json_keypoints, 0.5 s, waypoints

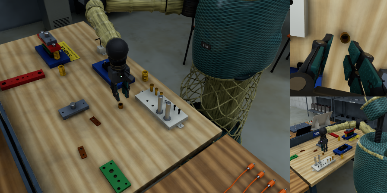R 681 -80 890, -1 -1 -100, 98 -21 -1, 32. Base. Camera 1162 624 1632, -50 -56 -67, -75 66 1
{"arm": {"points": [682.0, -79.3, 1009.9, 655.8, -74.4, 890.0, 706.6, -85.3, 889.7]}, "base": [0.0, 0.0, 0.000]}

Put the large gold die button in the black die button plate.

{"arm": {"points": [697.5, -49.1, 1001.9, 672.2, -43.6, 881.8, 723.0, -54.5, 881.9]}, "base": [0.0, 0.0, 0.001]}
